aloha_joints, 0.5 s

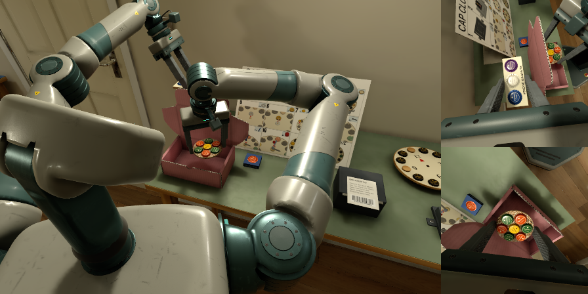R joints 99 37 -76 129 94 -101 84, 496 -139 120, 24 1 -97, -14 99 -3, 95. L joints 110 -1 -91 38 -50 96 -69, 692 -99 246, -20 -43 -88, -91 42 0, 50. Torso joints 569. Base. Camera -126 -145 644, 76 -4 -65, -9 -100 -4
[1.924, -0.019, -1.581, 0.664, -0.867, 1.674, -1.204, 0.39, 1.736, 0.643, -1.322, 2.253, 1.644, -1.758, 1.464, 0.74, 0.569, 0.000, 0.000, 0.000]

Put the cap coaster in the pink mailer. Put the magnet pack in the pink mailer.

[1.924, -0.017, -1.581, 0.667, -0.867, 1.672, -1.202, 0.36, 1.596, 0.581, -1.424, 2.226, 1.420, -1.679, 1.533, 0.70, 0.569, 0.000, 0.000, 0.000]
